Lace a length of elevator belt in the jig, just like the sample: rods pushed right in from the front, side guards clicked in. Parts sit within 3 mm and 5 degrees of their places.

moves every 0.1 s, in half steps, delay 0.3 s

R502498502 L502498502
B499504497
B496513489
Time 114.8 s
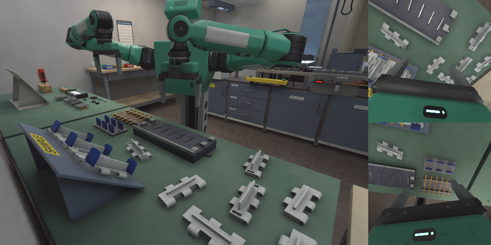C522 R415528471500600500408500539110e352488538 L497544397500600500592500461110e588503417

B493525479
B489537470
B487546462
B485554456
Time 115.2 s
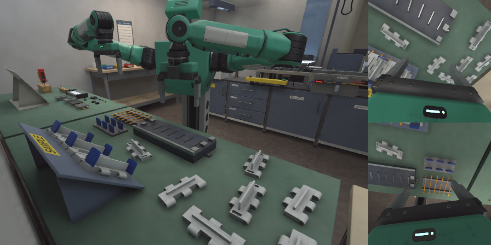C522 R417529474501600500409501542110e358488543 L497544397501600500591499458110e589503414

B484558453
B484560451
B485558452
B485554455
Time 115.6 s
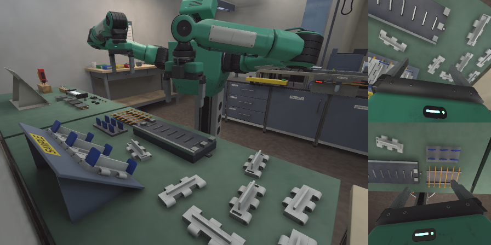C522 R432528483500600500415500553110e381488559 L501544396500600500585500447110e594503401

B487547461
B490538469
B493526478
B496513489
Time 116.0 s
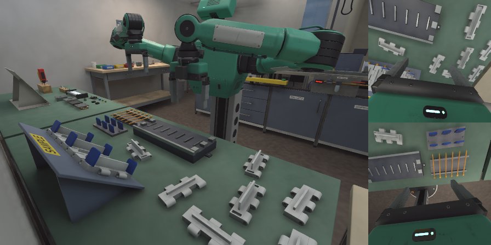C522 R448528490500600500423500564110e407488573 L505544394500600500577500436110e596503387

hold
hold
hold
hold
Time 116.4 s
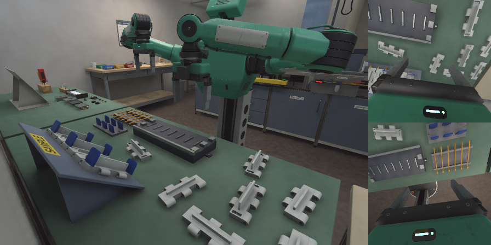C522 R452528491500600500426500567110e416489576 L505544394500600500574500433110e597503383

hold
hold
hold
R498498502 L502500500500500500460
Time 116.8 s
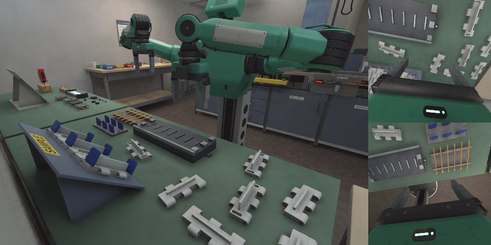C522 R452528492500600500426500567110e415488576 L505544394500600500574500433110e597503383

R486498500 L512508490500500500460
R466498497 L526518474500498500460
R438500493 L547534453500498500460
R410500490 L561548435500498500460
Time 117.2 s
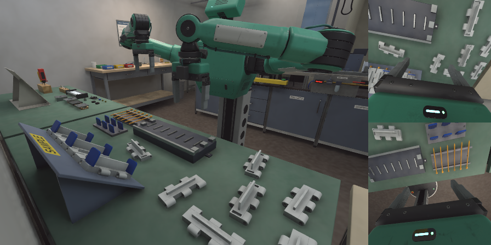C522 R450528492500600500426500567110e415489576 L506545393500600500574500433083e598503383

R394498490 L569554425500498500460
R390498490e498510504 L571556421500498500460
R392498490e498506498 L571556421500498500500
R402498490e498504490 L571556425498496500477
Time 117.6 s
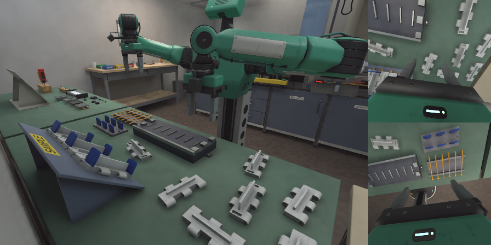C522 R432528490501600500426501567110e415493579 L518554380500600500575500434070e611509382

R424500493 L571562425
R452498495 L567564427500498500500e540520509
R478498498 L563572433500498500500
L553574445
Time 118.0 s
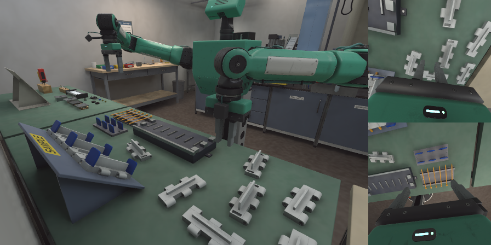C522 R412528488501600500426501567110e414494579 L533567362500600500577500436026e624515384

R502498502 L535564467498498500500
L514546486
L502526498
L500512502
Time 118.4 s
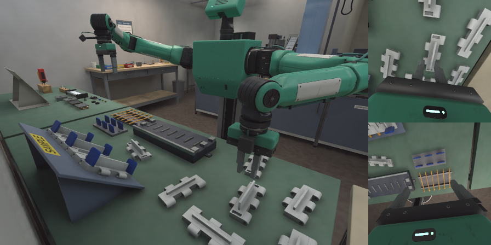C522 R409528487500600500426500567110e414494578 L544583350500600500577500437026e630520386

hold
L502498502
hold
hold
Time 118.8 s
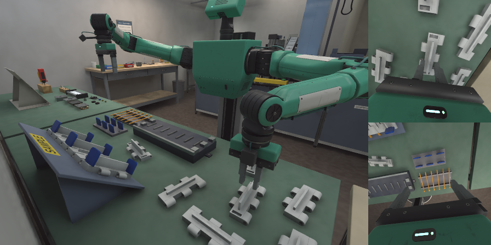C522 R409528487500600500426500567110e414494578 L544587350501600499578499437026e630521386

hold
hold
hold
R502496504 L502496504
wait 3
L500508500
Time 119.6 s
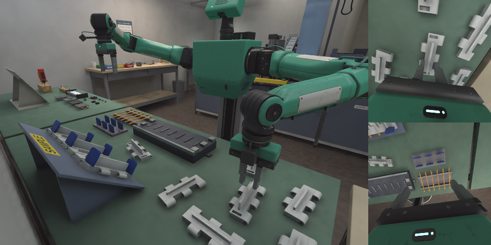C522 R409528488500600500426500567110e414494578 L544587350501600499578499437026e631521386

L500520500
L502532502
L502538502
L500532502500500502500
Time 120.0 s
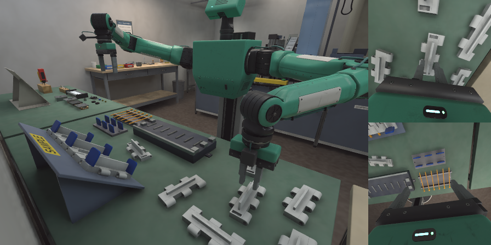C522 R409528488500600500426500567110e414494578 L544589350501600499578499437026e630522386

L500524502
L502512502
hold
hold
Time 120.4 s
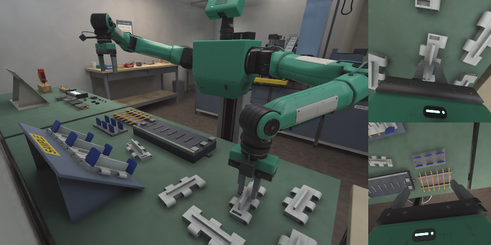C522 R409528488500600500426500567110e414494578 L544596350500600500578500437026e630524386

L500498502500500500474
hold
hold
hold
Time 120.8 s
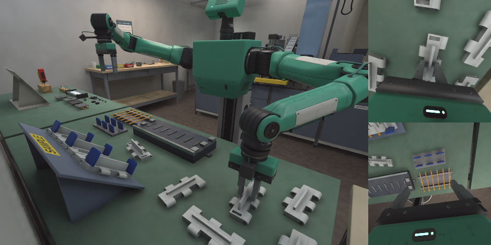C522 R409528488500600500426500567110e414494578 L544597350500600500578500437023e630525386

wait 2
L502478502
L500454502
R502498502 L498420504500496500500e500468498
L498394512500486500500
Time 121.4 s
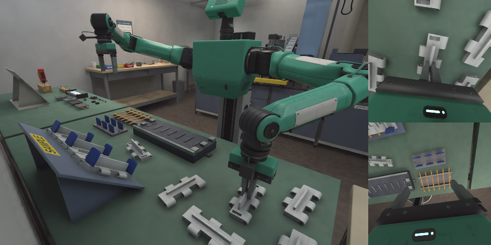C522 R409528488500600500426500567110e414494578 L544597350500600500578500437006e630525386

L489396532500462500500
L479420554500438500500
L475450562500424498500
L473474566502418500500
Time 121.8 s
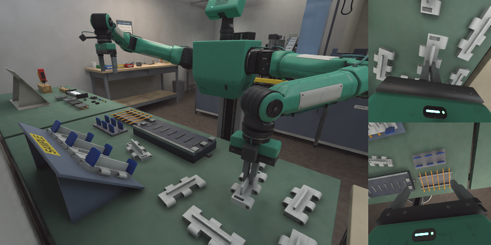C522 R409528487500600500426500567110e414494578 L544579352499600499583500444005e631517386

L473488568502416500500
L475494568500416500500e482492496
L473498568500416500500
L473498566500418500500
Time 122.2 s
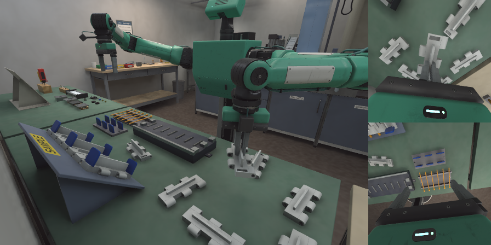C522 R409528487500600500426500567110e414494578 L538570365500600499600500498005e629516385

L475498566500418500500
L475498568500416502500
L475498568500416502500
L475498566502416500500
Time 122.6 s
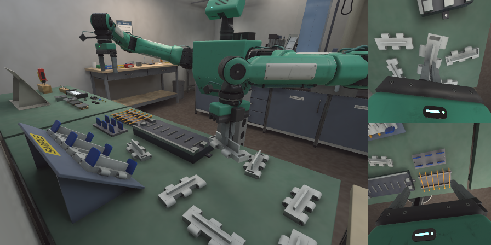C522 R409528488500600500426500567110e414494578 L532569379501600499582500558005e625515384

L473498568502416500500e462494493
L473498566500416500500
L475498566500416500500
L475498568500416500500
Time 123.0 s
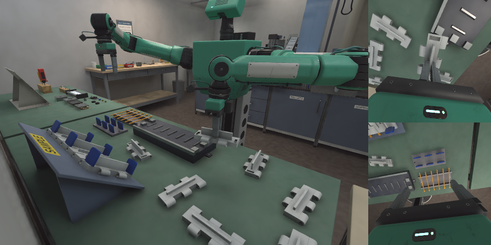C522 R409528488500600500426500567110e414494578 L526569394500600500531500595005e618515383

L475502566500416500500
L475508566500418500500e450500497
L477528558500426500500e450506499
L483546548500440500500
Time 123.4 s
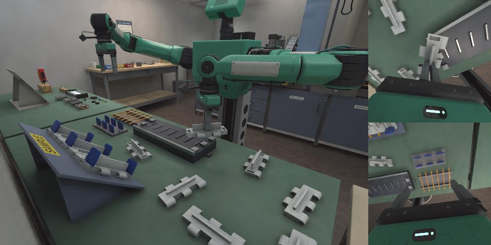C522 R409528488500600500426500567110e414494578 L520569408500600499469501595005e608515382

L491552530502464500500
L498542508
L502524500500498502500
L504506500
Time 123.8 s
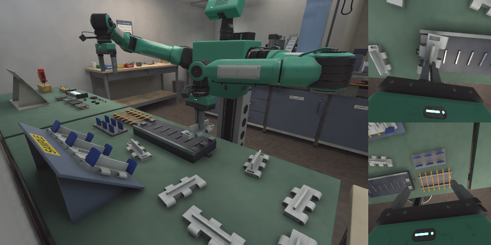C522 R408528488500600500426500567110e414494578 L515577420500600499427501568005e600518382

hold
hold
hold
hold
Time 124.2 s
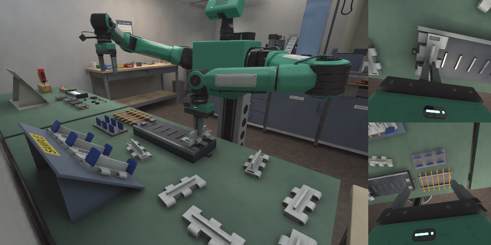C522 R409528488500600500426500567110e414494578 L515582420500600500425500567005e600520382

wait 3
L502506502
L502516502
L500520500
L500518500
L502518500
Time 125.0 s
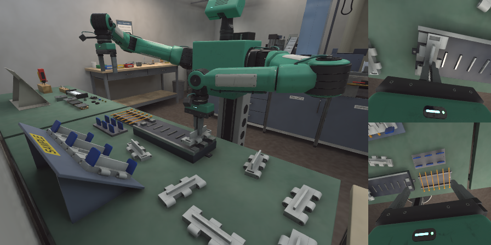C522 R409528488500600500426500567110e414494578 L515583420500600500426500567005e600521382

L502516500
L502508500
hold
hold
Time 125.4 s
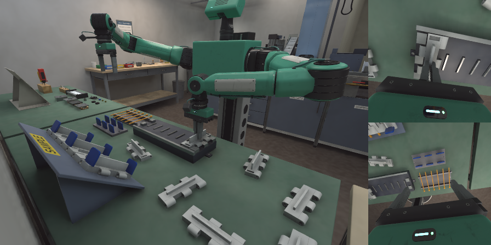C522 R409528488500600500426500567110e414494578 L515588420500600500426500567005e600523382

L502500500500500500521
hold
hold
hold
L502488502
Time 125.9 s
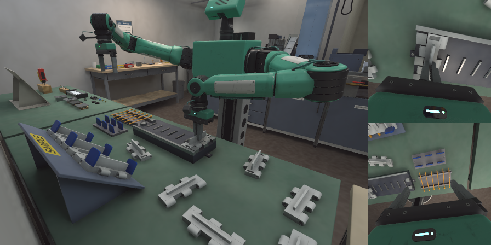C522 R409528488500600500426500567110e414494578 L515588420500600500426500567024e600523382

L502470502
L512450488
L533434469500502500500
L555442445
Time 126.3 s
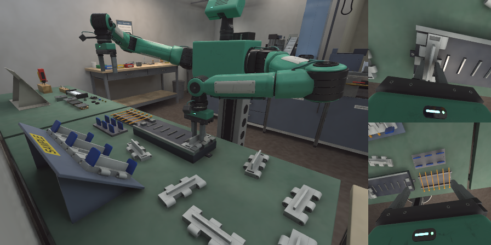C522 R409528488500600500426500567110e414494578 L515587420500600500426500567026e600522382

L573462425500504500500e594476510
L584484416500504500500
L584494414500504500500
L584498412500504498500
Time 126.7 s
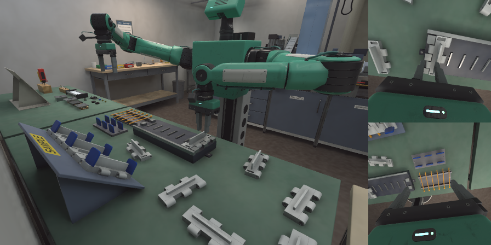C522 R409528488500600500426500567110e414494578 L523575411500600500426500568026e615516383

L584498414500504498500
L586498414500504500500
L584498414498504500500
L582498414498504500500
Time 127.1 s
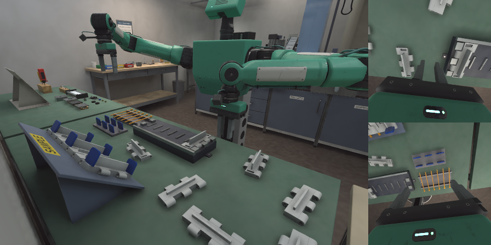C522 R409528488500600500426500567110e414494578 L541574391500600500429500570026e637516388

L582498414498504500500e554496527
L584502414500504500500e546496523
L584510414500504500500e536502519
L578524419498504500500e528506517
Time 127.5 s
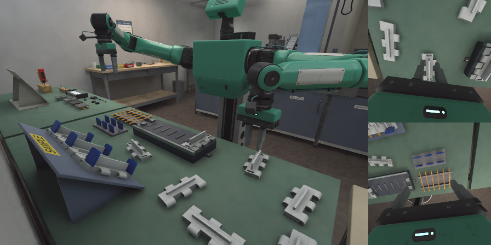C522 R409528488500600500426500567110e414493578 L559574372500600500431500572026e652517394

L571544427498504500500e518508512
L553554447e506508504
L526548474
L508536494498500498500
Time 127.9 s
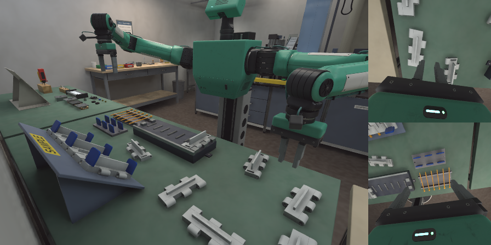C522 R409528487500600500426500567110e414494578 L577578353500600500433500575026e659517399

L500518502
L498506504
hold
hold
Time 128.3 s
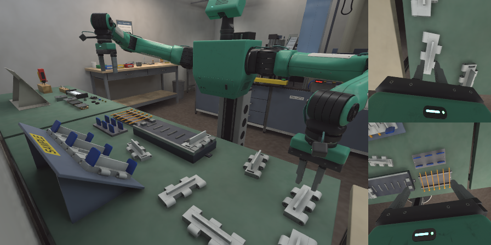C522 R409528487500600500426500567110e414494578 L582587348501600500434500575026e659519399

hold
L500508502
L500518502
L502530502
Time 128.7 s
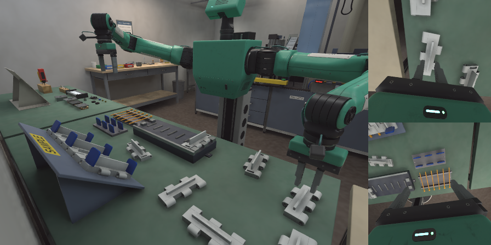C522 R409528487500600500426500567110e414494578 L582588348501600500434501575026e659519399

L500536504500500502500
L500532504
L500524502
L500512502
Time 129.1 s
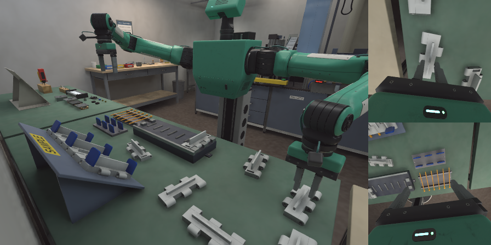C522 R409528487500600500426500567110e414494578 L582595348500600500434500575026e659520398

hold
hold
L500496502500500500474
hold
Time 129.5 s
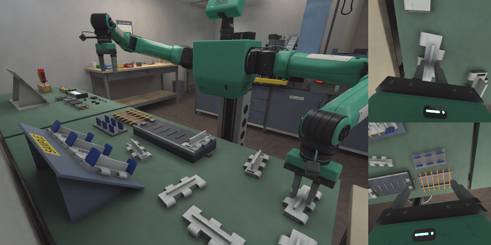C522 R409528487500600500426500567110e414494578 L582598348500600500434500575026e658521398

L500498502
hold
hold
hold
L502480502
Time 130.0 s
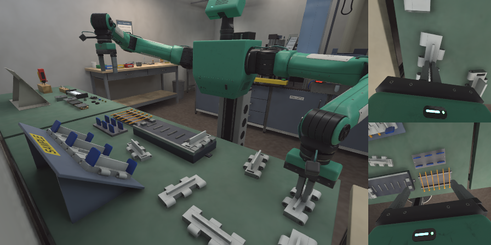C522 R409528487500600500426500567110e414494578 L582598348500600500434500575005e658521398

L500456504
L498422506500504500500
L492398514500512500500
L469400533500534500500
L447420557500558500500
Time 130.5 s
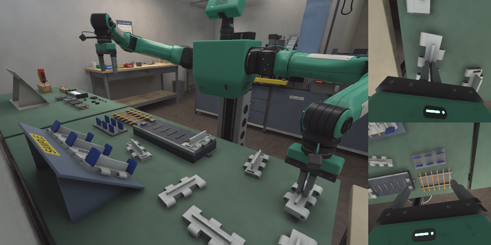C522 R409528487500600500426500567110e414494578 L582589348500600500435500576005e659519399

Re500500498 L435448571500574498500e472486481
L431472577500580498500
L429488577500582500500
L431496577502582500500
